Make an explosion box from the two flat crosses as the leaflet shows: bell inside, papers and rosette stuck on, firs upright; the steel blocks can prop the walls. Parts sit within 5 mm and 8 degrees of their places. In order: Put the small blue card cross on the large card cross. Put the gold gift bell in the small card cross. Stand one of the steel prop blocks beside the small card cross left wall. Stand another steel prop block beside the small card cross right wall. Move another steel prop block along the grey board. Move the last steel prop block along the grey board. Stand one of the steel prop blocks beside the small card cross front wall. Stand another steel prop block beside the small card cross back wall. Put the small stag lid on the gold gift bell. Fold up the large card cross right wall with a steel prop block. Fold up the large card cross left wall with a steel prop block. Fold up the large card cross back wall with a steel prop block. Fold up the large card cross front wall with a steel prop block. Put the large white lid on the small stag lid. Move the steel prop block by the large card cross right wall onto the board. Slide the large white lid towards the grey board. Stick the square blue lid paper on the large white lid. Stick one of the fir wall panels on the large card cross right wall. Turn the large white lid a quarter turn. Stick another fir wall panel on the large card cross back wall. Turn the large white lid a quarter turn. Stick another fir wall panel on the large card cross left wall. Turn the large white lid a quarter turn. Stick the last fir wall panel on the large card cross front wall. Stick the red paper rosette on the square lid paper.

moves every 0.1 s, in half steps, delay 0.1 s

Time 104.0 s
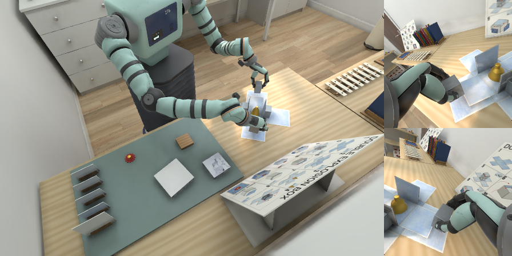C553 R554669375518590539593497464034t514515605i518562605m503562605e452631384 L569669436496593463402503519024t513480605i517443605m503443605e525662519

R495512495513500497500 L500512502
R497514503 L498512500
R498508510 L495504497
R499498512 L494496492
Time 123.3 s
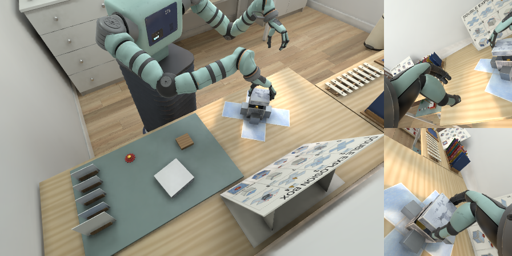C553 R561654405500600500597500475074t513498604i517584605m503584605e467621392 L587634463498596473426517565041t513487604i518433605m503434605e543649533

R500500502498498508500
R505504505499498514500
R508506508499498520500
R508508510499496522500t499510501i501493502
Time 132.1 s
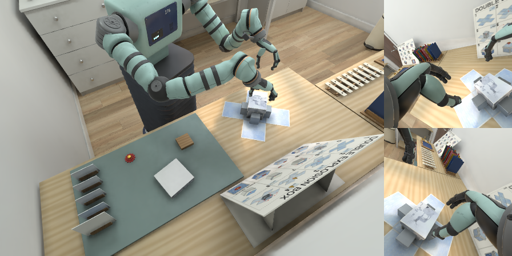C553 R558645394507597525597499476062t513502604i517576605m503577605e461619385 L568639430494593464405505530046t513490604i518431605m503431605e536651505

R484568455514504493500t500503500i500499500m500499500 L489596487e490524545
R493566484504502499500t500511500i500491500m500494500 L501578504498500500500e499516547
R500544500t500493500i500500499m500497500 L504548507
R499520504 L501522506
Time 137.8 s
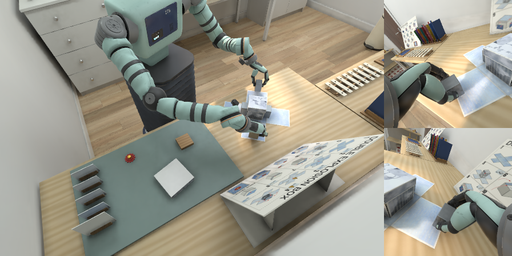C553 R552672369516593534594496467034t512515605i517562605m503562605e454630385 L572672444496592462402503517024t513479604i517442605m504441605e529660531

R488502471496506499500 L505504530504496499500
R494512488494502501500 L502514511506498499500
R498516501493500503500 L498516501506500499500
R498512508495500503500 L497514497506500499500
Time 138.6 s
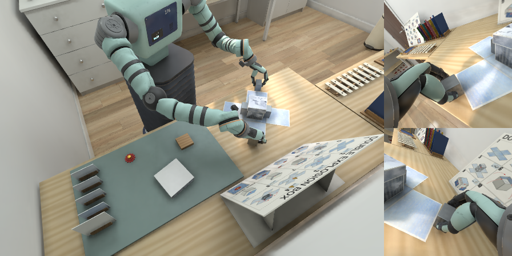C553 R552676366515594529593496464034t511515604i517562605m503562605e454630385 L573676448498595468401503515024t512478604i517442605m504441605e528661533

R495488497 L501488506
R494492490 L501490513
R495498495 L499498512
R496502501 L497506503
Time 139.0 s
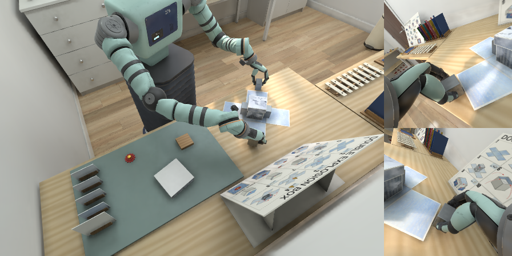C553 R551676364515594529593496464034t512515605i517562605m503562605e453630384 L573675449498594467401503515025t512479604i517442605m504441605e528661534

R498500510 L496504493
R499498514t505527492i500483495m500491497 L494496488
R499494512 L494490490
R498488508 L495486495
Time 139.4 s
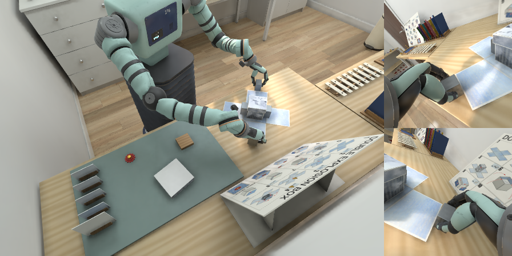C553 R552676366515594529593496464034t511515604i517562605m503562605e454630385 L573676448498595467401503515024t511478604i517442605m504441605e528661533

R499480506498500501500 L497480497502500500500
R498472508494500501500 L497472495504500499500
R501460515489502504500 L494460490511500496500
R502454519484502507500 L493454486517500496500t506475491e517488446
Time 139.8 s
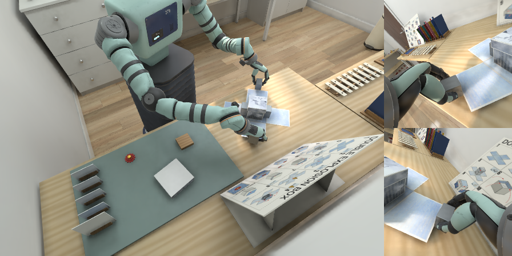C553 R552673367514596526593496464034t511515604i518562605m503562605e453630384 L573673446499596471401503515024t511479604i517442605m504441605e528661530

R502456519487500505500 L493458484515500499500
R500464516 L495466487506500499500
R500478510t507528492i499482495 L496478493
R499488506500500500500 L497488497500500500500
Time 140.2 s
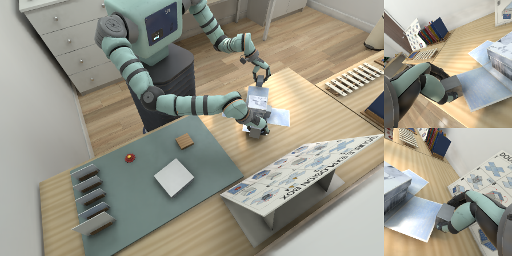C553 R553666369511598518593496464034t511515604i518562605m503563605e453627382 L572666444500598479401503515024t511479604i517442605m504441605e530659521

hold
hold
hold
R499482506510498494500 L496484499489502502500
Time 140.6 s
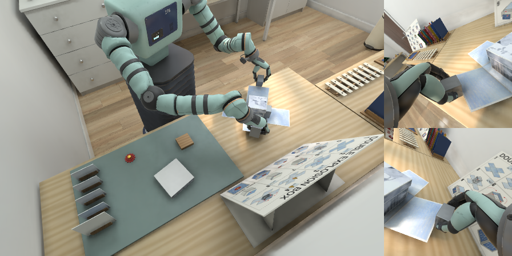C553 R553666369510598518593497464034t512515605i517562605m503562605e453627382 L572666444500598479401503516024t511479604i517442605m504441605e530659520

R500472510520494492500 L495474495479506503500
R501468515527492492500 L494470490472508504500
R502466517529490490500 L495468487468510505500t507475491m499509498
R505468524529490490500 L495468478470510505500
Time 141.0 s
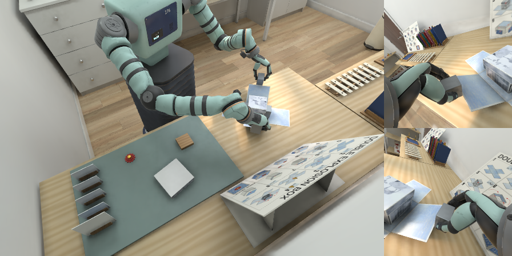C553 R553661371514593533595497468034t512515605i517562605m503562605e453626382 L571661441496593464402503520024t511479604i517442605m504441605e531659523

R507470532525490491500 L493472470476510505500
R507472541 L490474463
R508480545500498500500 L487480460500502500500m501506498e513488462
R506508536494498501500t502528491m501492498e507502506 L487506466507500497500
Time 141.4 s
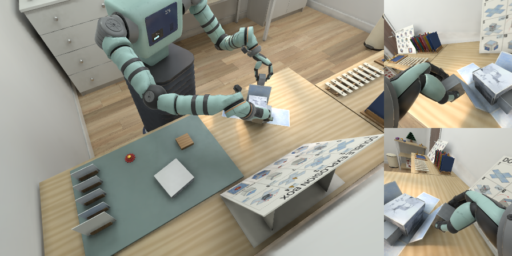C553 R556656379516588545596496474034t515515605i517562605m503561605e455626383 L570656433490588453403503525024t515479604i517442605m502443605e531658522

R502536527491500502500 L489536475507500497500
R501550523491500502500 L492550482507500497500t501475491
R503550521492500500500 L493552484507500497500
R502550519491500502500t501527492 L493550486509500498500
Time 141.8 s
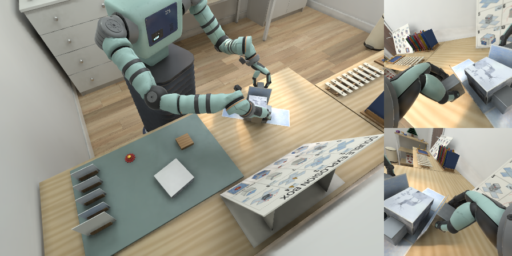C553 R557665385514591540597496474034t515515605i517562605m503562605e455629385 L568665428492590458403503525024t515479604i517442605m503442605e531658518

R500546518491500502500 L493546486509500498500
R498532516 L493532488505500497500
R499518514498500500500 L494518490
R499506512t501526492i501482495 L494506492
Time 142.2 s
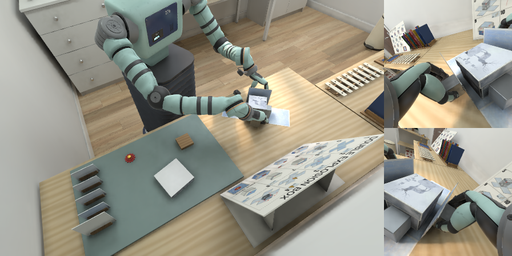C553 R558675388513592536597496475034t514515605i517562605m503562605e456633389 L567675424493592462403503526024t514479604i517442605m503442605e529659517

R500496510 L496496493
R498494508 L497492495500500500500
hold
Rt503525493i499483496m500492498 Lt502475491m500508497
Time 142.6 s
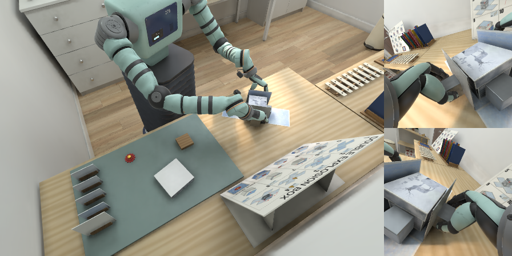C553 R559676390513593536597496475034t512515604i518562605m503562605e457634390 L567676423493593463403503526024t513479604i517442605m503442605e529659515

hold
hold
R498496501 L498498501t504470487i500520493m501510496
R497500503t502519496i500488497m500494499 L498502501t503476491i500516495m501508497
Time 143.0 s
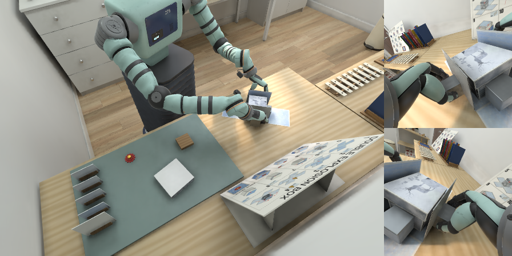C553 R559676390513593536597496475034t512515604i518562605m503562605e457634390 L567676423493593463403503526024t512479604i517442605m502442605e529659515

R497500503t501507499i500496499m500498499 Lt501492498i500505499m500503499
Rt500499500i500501500m500501500 L498498500t500501500i500499500m500499500
Rt500499500i500501500m500501500 Lt500501500i500499500m500499500
Rt500498500i500502500m500502500 L496498499t500502500i500498500m500498500
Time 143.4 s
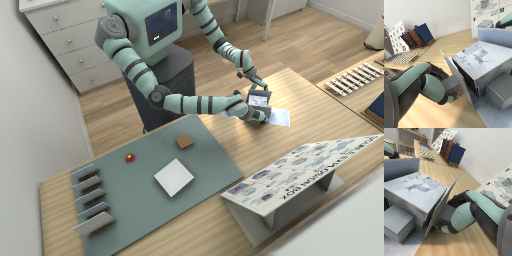C553 R559677390513593536597496474037t512514605i518563605m503564605e457634390 L567677423493592463403503525027t512480604i517441605m502441605e529659515

Rt501498500i500502500m500502500 Lt500502500i500498500m500498500
R496498501t501494500i500505500m500505500 Lt501507500i500494500m500494500
Rt501493500i500507500m500507500 Lt501508500i500492500m500492500
Rt500495500m500505500 Li501494500m501495500
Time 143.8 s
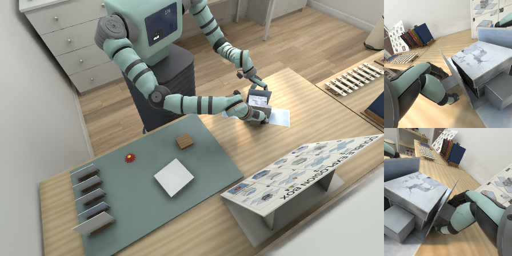C553 R558677390513592536597496475045t512510605i518567605m503567605e457634390 L567677423493592463403503526035t512484604i517437605m502436605e529659515

Rt500498500i500503500 Li501498500
Lt500501500
Rt500501500
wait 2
R497486497 L499486506e510494502
R495476495 L500476510e510492502
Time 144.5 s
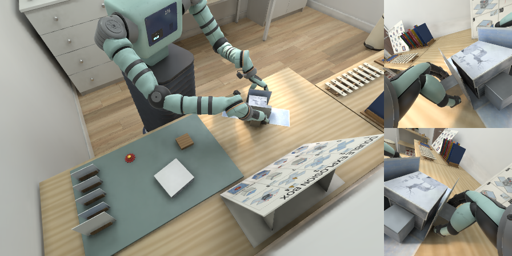C553 R558677390513593536597496475051t513507605i518571605m503571605e457634390 L567677423493592463403503526044t512489604i518433605m503433605e529659515

R494468490 L501466513
R493458486 L500456516
R491442484 L501442521
R488426483 L502424519
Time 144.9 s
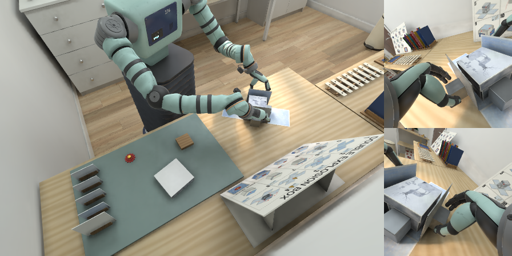C553 R558671387513593536597496475051t513507605i518571605m503571605e456631388 L567670426493592462403503526044t512489604i518433605m503433605e530658516

R478412487 L501408506e516482465
R471412493500504500500t500498500i500502500m500503500 L496402489502504500500t500503500i500497500m500497500e522472448
R464438498500522502500 L494426472502522500500t500506500i500494500m500494500
R455472498500542502500t500498500 L493456459500540500500i500494500m500494500
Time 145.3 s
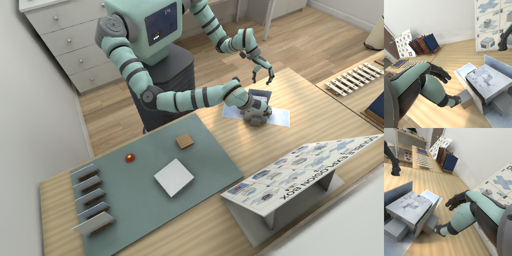C553 R554654385514593535596496473052t513507605i518572605m503571605e452626381 L567652427493592463404503527044t512489604i518433605m503432605e533655509

R447490500502552500500 L494474454500550500500
R440494502502556500500 L494482447500556500500
R434498501500556500500 L493486441498556500500
R432498501500554500500 L492486439498556500500
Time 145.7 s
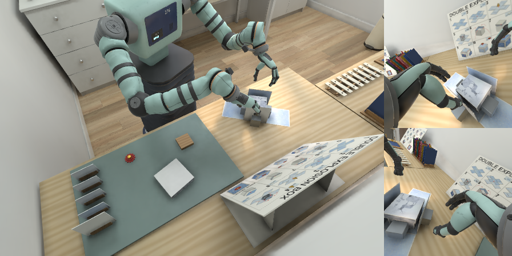C553 R543650384525593528580496440055t512506605i518573605m503574605e441629376 L566646416480593469419503559055t512495604i518427605m503427605e540647504

R436498500500550500500 L491486440498554501500
R445498500500546502500 L492486447498548501500
R459498501500534502500 L493490461498534500500
R475498502500520502500 L495494476498520500500
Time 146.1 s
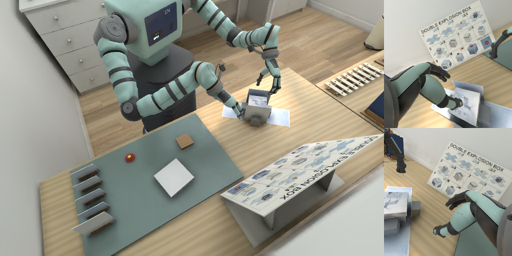C553 R529650383535592516551496414055t513506605i518573605m503574605e433634376 L563643404469593479449503586056t512495604i518427605m503427605e545637496

R487498503500510502500 L496496491498510500500
L498496500
hold
hold
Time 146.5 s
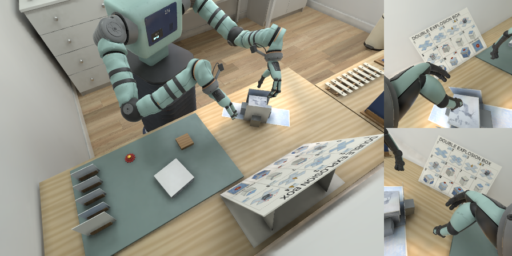C553 R526650383536592513542496410055t513506605i518573605m503574605e433636377 L563643400467593481458503590056t512495604i518427605m503427605e545635492

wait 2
R500498502
hold
R499498504
hold
R498498501
hold
B500502498
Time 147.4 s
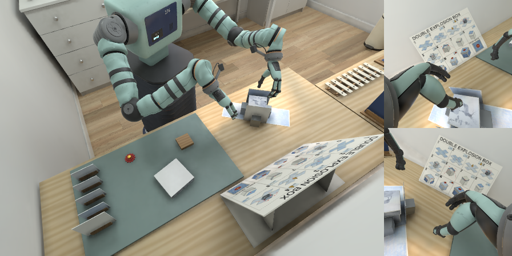C553 R526650383536593513543496410055t513506605i518573605m503574605e433636378 L563643400467593481457504590056t512495604i518427605m503427605e545635492

B500508494
B500516487
B500525480
B501533473
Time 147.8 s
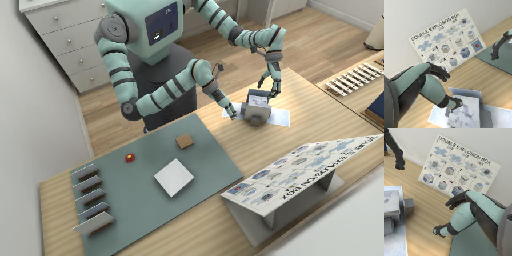C553 R526651383536592512541496409055t513506605i518573605m503574605e433636380 L563643400467593482459503591056t512495604i518427605m503427605e547635493

B501540467
B502547461
B502553456
B502558452
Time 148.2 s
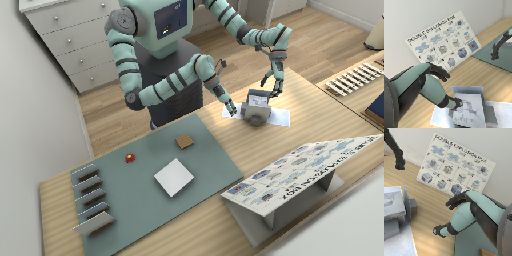C553 R527650389537593508532496405055t513506605i518573605m503574605e434636394 L565643401466593485468504595056t512495604i518427605m503427605e559635495

B503562449
B504566446
B503568444
B503569443
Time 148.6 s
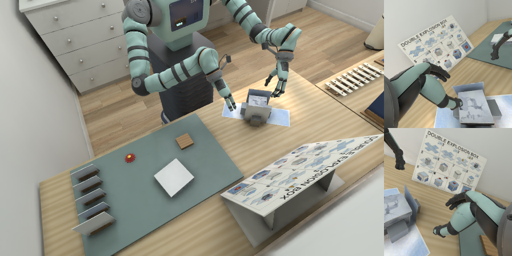C553 R529650395538592502516496401055t513506605i518573605m503574605e438636415 L569642401464593491484504599056t512495604i518427605m503427605e577635495

B504569443
B504568444
B503566446
B503563448
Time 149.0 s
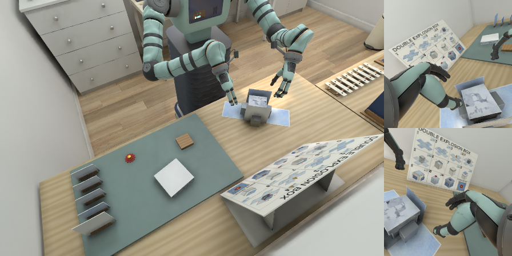C553 R533650402538593496499496400055t513506605i518573605m503574605e446636437 L573643401462593497501504600056t512495604i518427605m503427605e597635492

B503559451
B502554456
B501548461
B501542466
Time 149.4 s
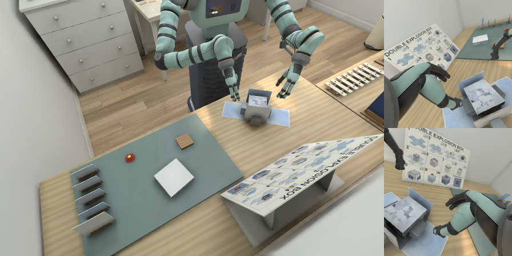C553 R538650407536593490484496401055t513506605i518573605m503574605e457636455 L577643400462593503516504599056t512495604i518427605m503427605e614635486

B501534471
B501526478
B501518485
B500510492
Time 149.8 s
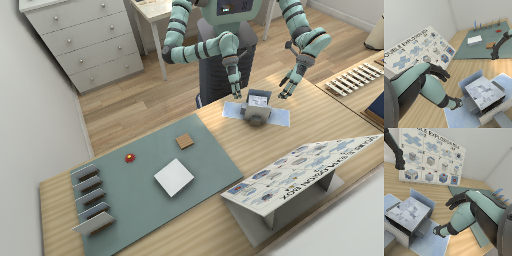C553 R540650410535593487475496403055t513506605i518573605m503574605e464636465 L579643400463593506525504597056t512495604i518427605m503427605e624635482

hold
hold
hold
hold
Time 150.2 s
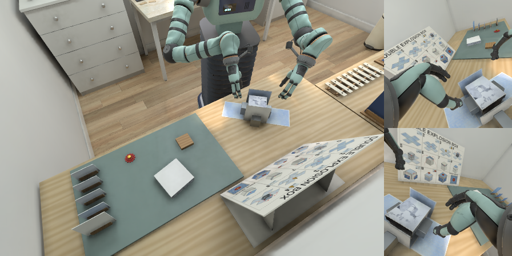C553 R540650411535593486474496404055t513506605i518573605m503574605e465636467 L579643400463593507526504596056t512495604i518427605m503427605e625635481

hold
hold
hold
hold
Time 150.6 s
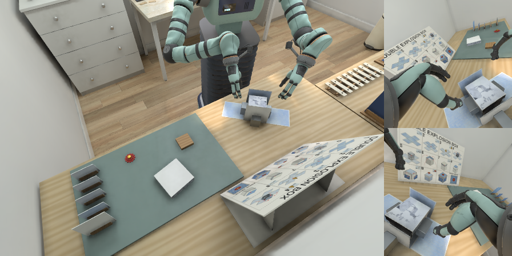C553 R540651410535593486474496404055t513506605i518573605m503574605e465636467 L579643399463593507526504596056t512495604i518427605m503427605e625635481

R501506502 L501512504
R503516505 L503532505
R505528505 L507554506
R507534504500498500500 L506566508500498500500
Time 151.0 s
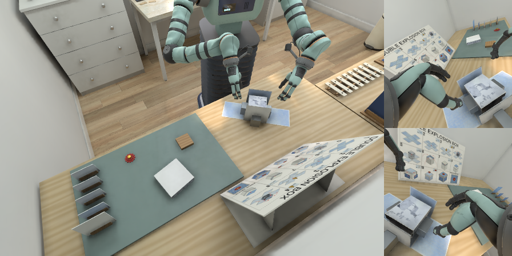C553 R541653411535593487474496404055t513506605i518573605m503574605e466637467 L579646400463593507526504596056t512495604i518427605m503427605e625637483

R505528503 L504554507
R503516505 L503534505
R501506504 L501514502
hold
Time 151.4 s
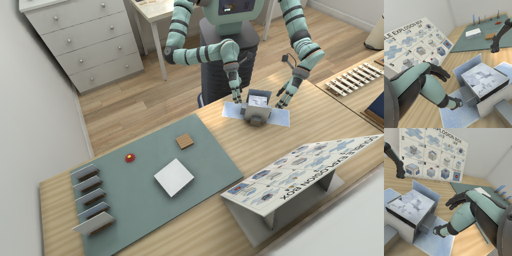C553 R542659411536593487475496403055t513506605i518573605m503574605e466640469 L581658401463593506525503597056t512495604i518427605m503426605e625642487

hold
hold
hold
R506512499 L495514505
R513530497500498500500 L488532507500502500500
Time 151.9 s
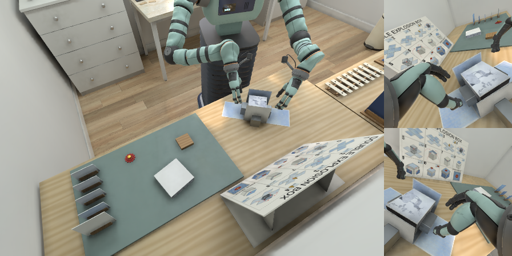C553 R542660411536593487475496403055t513506605i518573605m503574605e466640469 L581659400463593506525504597056t512495604i518427605m503426605e625642487

R520544494 L484546507500504500500
R522550493500498500500 L480552508500504500500
R519546496 L480548508
R515536497e513504499 L485536505
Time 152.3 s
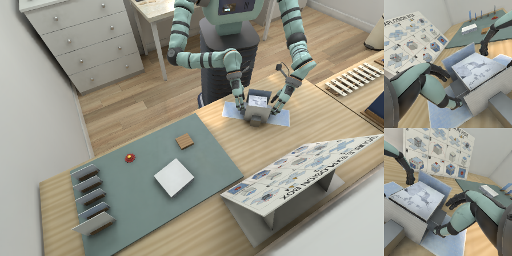C553 R546670409536593488476497403055t513506605i518573605m503574605e469642470 L577670402463593508528503596056t512495604i518427605m503426605e622645489

R511526498 L487526505
R506518499 L491518504
L495508503
R501500502
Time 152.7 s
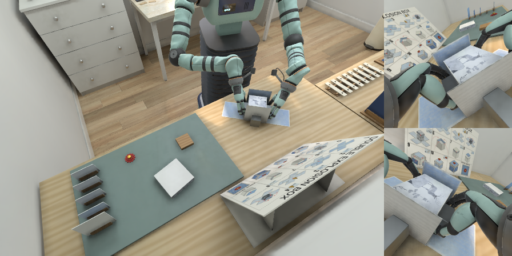C553 R548676409536593488476497403055t513506605i518573605m503574605e471644470 L574676402463593508528503596056t512495604i518427605m503426605e620647490

hold
R500496502
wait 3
R500496502
hold
hold
R500496502t500505500i500495500m500494500 Lt500493500i500506500m500506500
Rt500511500i500489500m500489500 Lt500487500i500511500m500511500
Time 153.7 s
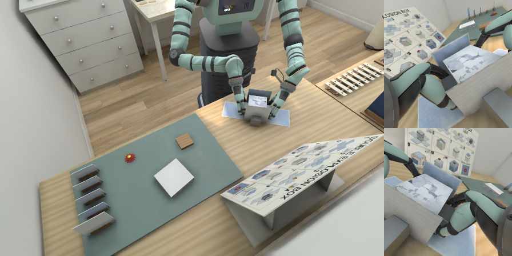C553 R548676409536593488476496403055t513506605i518573605m503574605e471644470 L574676402463593507528503596056t512495604i518427605m503427605e620647490

Rt500512500i500489500m500488500 Lt500487500i500512500m500512500
Rt500511500i500490500m500490500 Lt500499500i500502500m500502500
Rt500505499i500498499m500500499 Lt501494499i500502499m500500499
Rt501514497i499493498m501498498 Lt502484497i500509498m500502499
Rt502524493i499486496m501495497 Lt502474493i499516496m500507498
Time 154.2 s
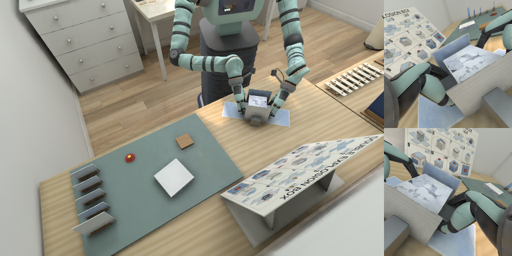C553 R548676409536593488476496403037t512514605i518563605m503563605e471644470 L574676402463593508528503596038t513486604i518436605m503435605e620647490

Rt502525493m500493498
Rt502527492i500482496m500490498 Lt502474492i499518496m500509498
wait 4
R502494500 L504494501
R504492499 L506494501
R506492499 L506494499
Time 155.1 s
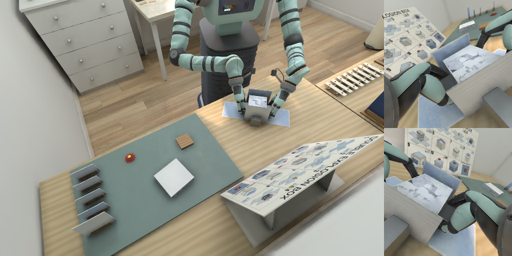C553 R549676409536593488476497403034t512516604i518562605m503563605e472644470 L574676402463593508528503596034t512484604i517437605m503437605e620647490

R506492501 L508492502
R503494503
L501494502
Rt504527492
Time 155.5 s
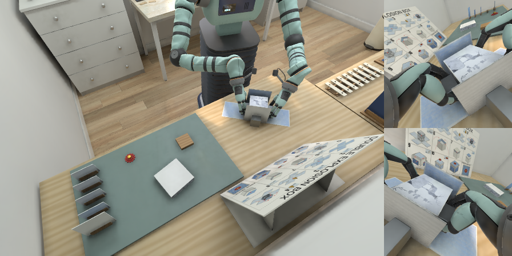C553 R550676408536593488476497403034t511516604i518562605m503563605e472644470 L576676402463593508528503596034t512484604i517437605m503436605e621647490

hold
hold
R493488504 L508488500
R482484508 L521482499
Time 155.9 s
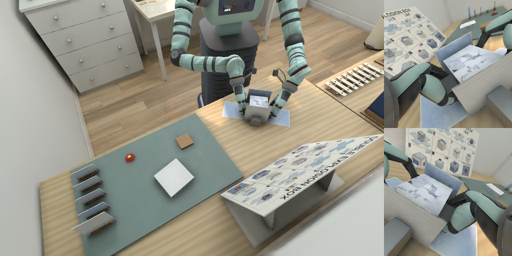C553 R550676408536593488476497403034t512516604i518562605m503563605e472644470 L576676402463593508528503596034t512484604i517437605m503436605e621647490

R464482512 L538480494498498500500
R449480517500504500500 L553480492498494500500
R435482522500508500500 L564482490500492500500
R429488525500510502500e443496524 L569486487500490500500
